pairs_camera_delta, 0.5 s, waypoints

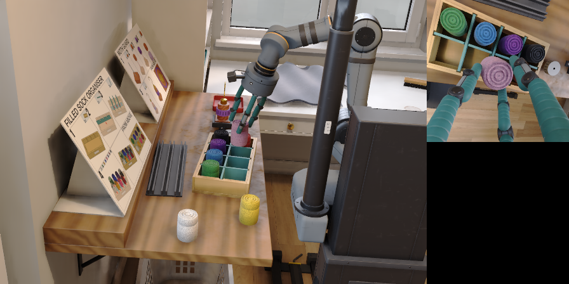R 86 -59 1606, -31 75 58, -75 -57 33, 55. Base. Camera 839, 6 -89 -45

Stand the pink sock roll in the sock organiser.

position x=+9 y=-6 z=+45 rotation rx=+0.3 ry=+4.9 rz=+2.4 grip=-7 | base forward=+0 left=+0 turn_left=+0.0
